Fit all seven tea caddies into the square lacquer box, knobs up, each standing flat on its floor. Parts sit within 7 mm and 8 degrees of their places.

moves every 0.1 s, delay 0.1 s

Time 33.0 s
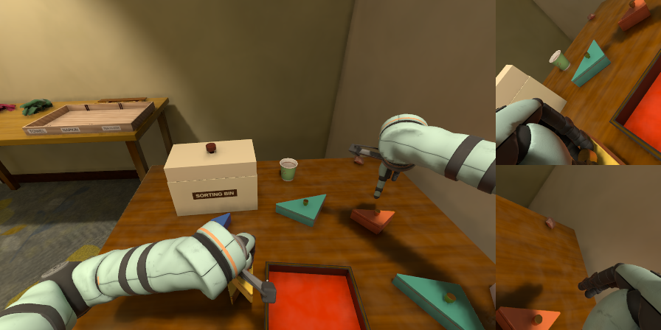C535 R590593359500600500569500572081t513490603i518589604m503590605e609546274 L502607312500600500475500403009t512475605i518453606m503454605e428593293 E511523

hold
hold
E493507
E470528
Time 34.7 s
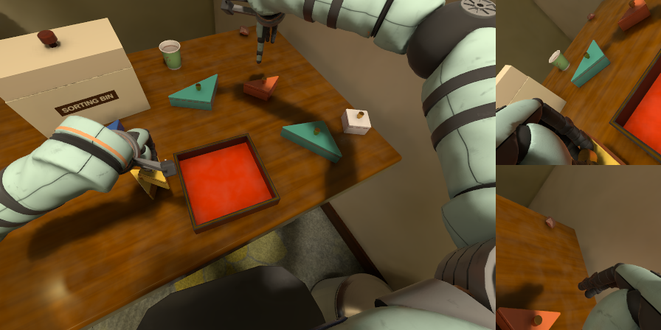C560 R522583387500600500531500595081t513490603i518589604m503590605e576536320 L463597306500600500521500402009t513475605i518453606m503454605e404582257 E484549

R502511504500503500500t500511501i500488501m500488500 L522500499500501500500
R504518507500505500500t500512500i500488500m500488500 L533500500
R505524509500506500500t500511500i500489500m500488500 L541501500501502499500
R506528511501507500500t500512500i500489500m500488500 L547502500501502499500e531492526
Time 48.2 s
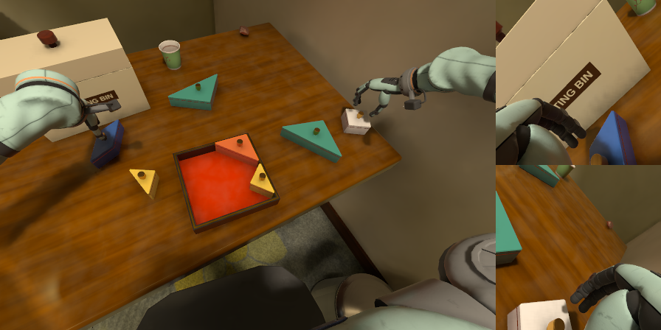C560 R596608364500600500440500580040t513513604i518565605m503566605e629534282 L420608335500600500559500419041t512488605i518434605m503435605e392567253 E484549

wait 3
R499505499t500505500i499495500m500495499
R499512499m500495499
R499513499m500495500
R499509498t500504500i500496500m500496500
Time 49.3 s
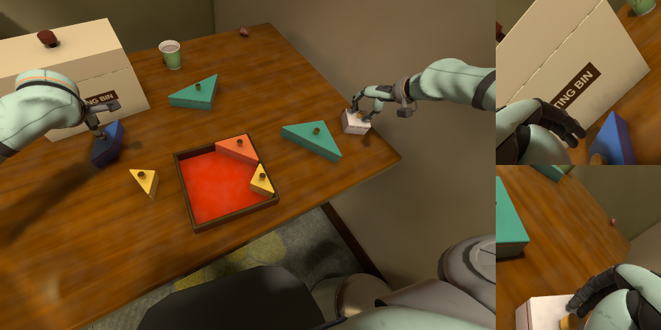C560 R596614364500600500440500580026t513519604i517558605m503558605e629537283 L420608335500600500559500419041t512488605i518434605m503435605e392567253 E484549

Rt500504500i500496500m500495500
Ri500496500
Rt500504500i500496500m500496500
Rt500504500i500495500m500495500
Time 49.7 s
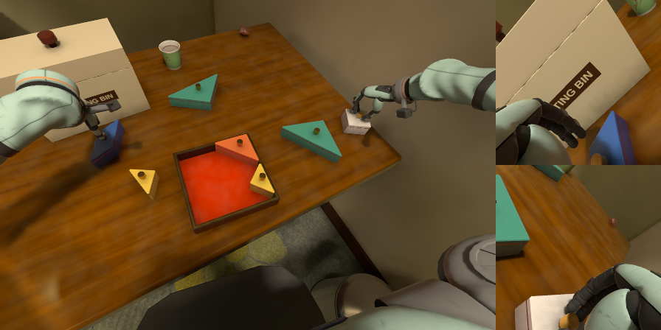C560 R596614364500600501440500580017t513523604i517553605m503552605e629537283 L420608335500600500559500419041t512488605i518434605m503435605e392567253 E484549

Rt500504500i500495500m500495500
Rt500504500i500495500m500495500
Rt500499500i500501500m500495500
Rt500503499i500498499m500500499
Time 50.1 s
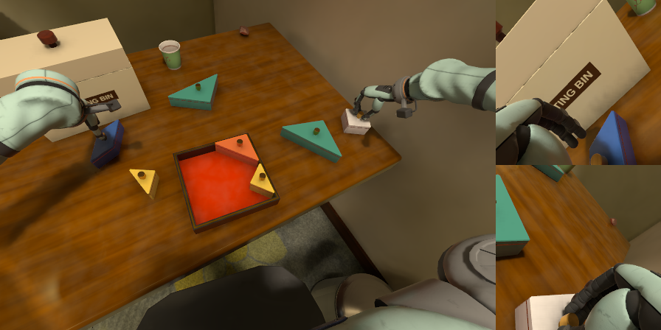C560 R596614364500600501440500580011t513525605i517549606m503548605e629537283 L420608335500600500559500419041t512488605i518434605m503435605e392567253 E484549

Rt500508498i500495498m501499499
R499494499t500507498i500496499m501501499
R498488498t500506499m500499500
R492481494500501500500m500498499
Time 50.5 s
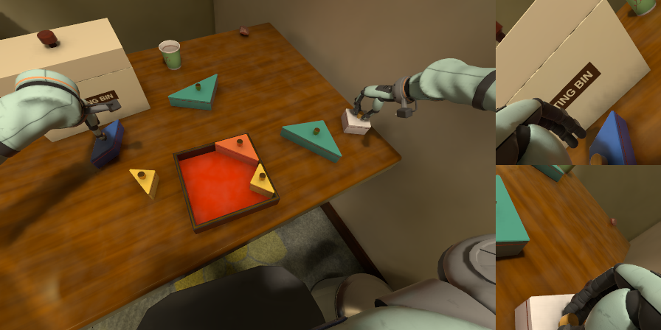C560 R596613364500600501440500580010t513526604i518549605m504548605e629537283 L420608335500600500559500419041t512488605i518434605m503435605e392567253 E484549

R484474490500502500500
R474470485500503500500i500496499
R465468481500504500500t501506498i500495498
R460470478500504500500t501508498i500494498m500497499
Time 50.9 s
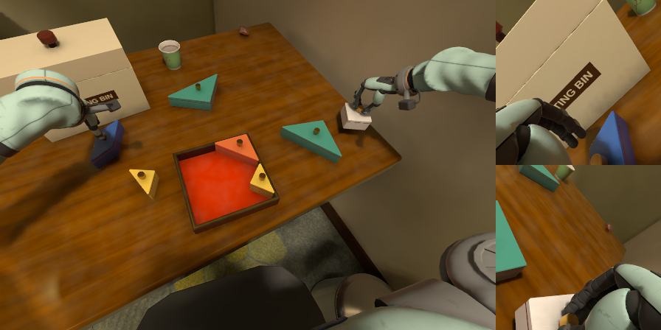C560 R589604360500600501443500582010t513526605i518549606m503548605e629530280 L420608335500600500559500419041t512488605i518434605m503435605e392567253 E484549

R457473476500504500500
R456479476500505501500
R456485476499505501500
R456492476499505501500
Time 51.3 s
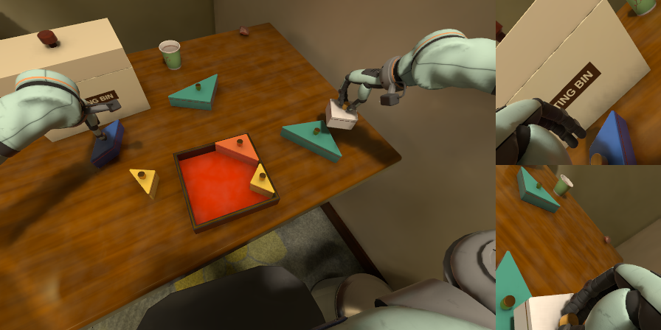C560 R571593351501600501448499585009t513526604i518548605m503548605e630525278 L420609335500600500559500419041t512488605i518434605m503435605e393567253 E484549

R456497476500505501500
R456498476500504501500e488513524
R456498476499504500500e484513529
R456498476499505500500
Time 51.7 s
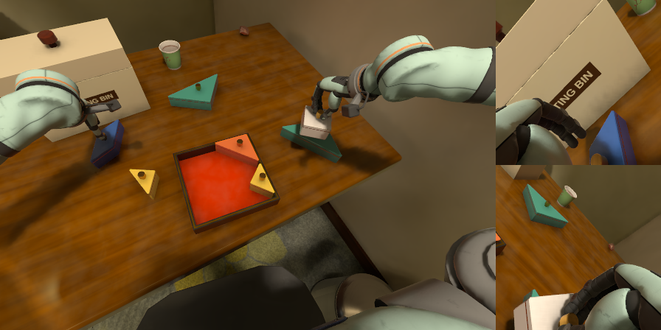C560 R550592339501600501455500589009t513526604i518548605m503548605e625531288 L420609335500600500559500419041t512488605i518434605m503435605e393567253 E484549

R456498476500505501500
R456498475500505501500
R456498475500504500500
R457499476500504500500
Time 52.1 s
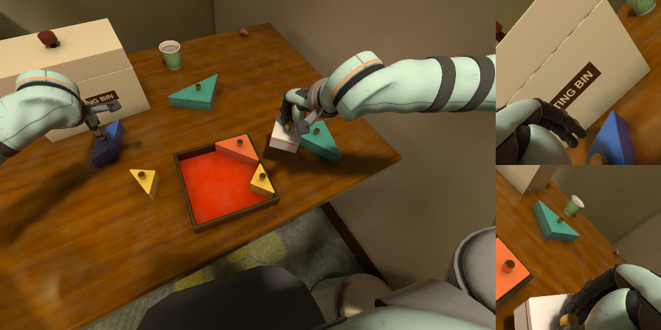C560 R533592330500600501461500592009t513526604i518548605m503548605e616537299 L420609335500600500559500419041t512488605i518434605m503435605e393568253 E484549

R457499477500505500500
R461504478500505500500
R467510481500504500500
R476516486
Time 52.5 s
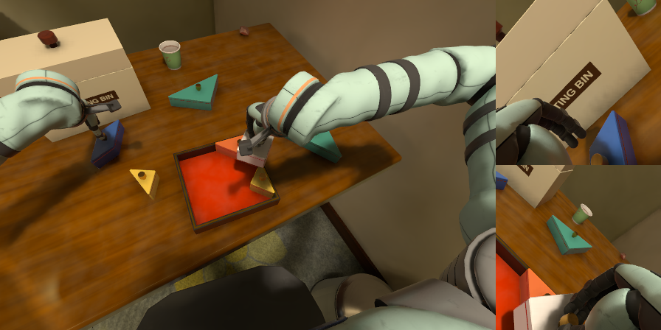C560 R515593320501600501467500594009t513526604i518548605m503548605e595542314 L421609335500600500559500419041t512488605i518434605m503435605e393568253 E484549

R485520490500501501500
R494518495t502508498
R499513498
R501506499
